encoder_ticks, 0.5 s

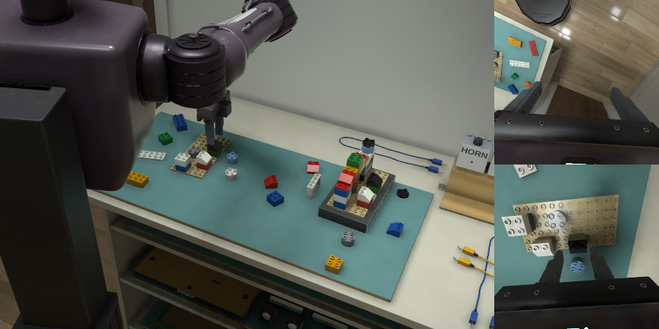R joints 89 21 -125 72 -56 9 -109, 548 -161 84, 0 0 -100, 96 -28 0, 42. L joints -12 138 20 106 -76 45 126, 433 354 455, 0 0 -100, 0 100 0, 110. Torso joints 836. Base. Camera -758 -415 991, 79 10 -60, 13 -99 1
3065,2291,629,2869,1411,2152,802,42,1915,3618,2273,3258,1189,2559,3484,110,836,0,0,2048

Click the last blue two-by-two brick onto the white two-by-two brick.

3099,2512,628,3100,1402,2051,913,42,1915,3618,2273,3259,1189,2559,3484,110,836,0,0,2048
